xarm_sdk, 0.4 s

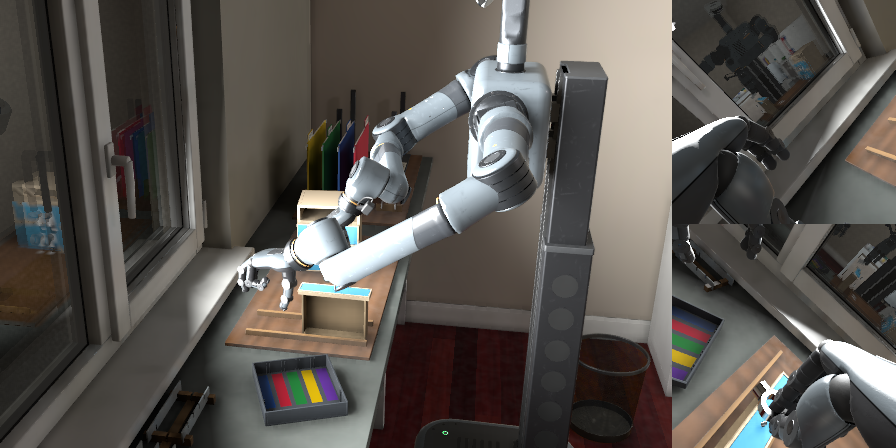R 410 253 189, -16 0 -99, 98 14 -16, 0, tips 16 35 123, 24 49 124, 6 53 123, -14 42 56. L 511 458 212, 24 -10 -97, -91 33 -26, 71, tips 17 -3 124, 28 -90 125, 6 -91 125, -13 -40 66. Base. Camera 99 1905 967, 17 -91 -37, -98 -18 1
right.set_servo_cartesian([409.8, 252.6, 189.3, -170.9, -1.1, 97.8])
right.set_gripper_position(0)
right.move_thumb(15.7, 35.1, 122.7)
right.move_index(23.6, 49.0, 124.4)
right.move_middle(5.6, 53.5, 122.8)
right.move_ring(-13.5, 42.5, 56.4)
left.set_servo_cartesian([510.6, 458.1, 211.7, -165.1, -0.6, -110.3])
left.set_gripper_position(629)
left.move_thumb(16.8, -3.1, 123.6)
left.move_index(27.6, -90.5, 124.8)
left.move_middle(5.6, -90.8, 124.6)
left.move_ring(-13.1, -40.0, 66.5)
base.move(0.0, 0.0, 0.0)

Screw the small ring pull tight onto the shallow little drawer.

right.set_servo_cartesian([409.1, 252.2, 191.7, -167.6, 8.1, 114.8])
right.move_thumb(19.3, 47.6, 118.8)
right.move_index(22.7, 38.2, 119.9)
right.move_middle(5.6, 52.5, 122.5)
right.move_ring(-13.3, 42.1, 56.6)
left.set_servo_cartesian([507.3, 408.7, 199.6, -168.1, -4.4, -124.5])
left.set_gripper_position(504)
left.move_thumb(16.8, -10.4, 123.7)
left.move_index(27.2, -81.8, 124.8)
left.move_middle(5.6, -82.2, 124.6)
left.move_ring(-13.2, -40.2, 66.0)
